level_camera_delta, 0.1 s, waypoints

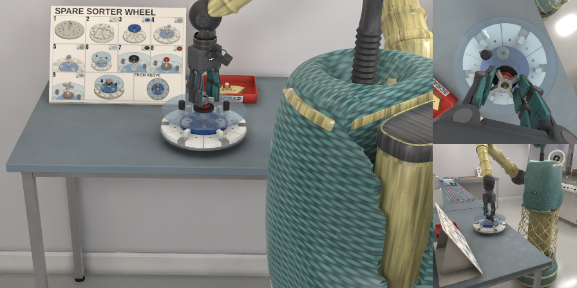R -19 829 1819, -1 100 0, -78 -1 -63, 45. Base. Camera 958, 1 47 88, 100 -2 0

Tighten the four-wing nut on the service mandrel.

R502499499500581498491 B500500500
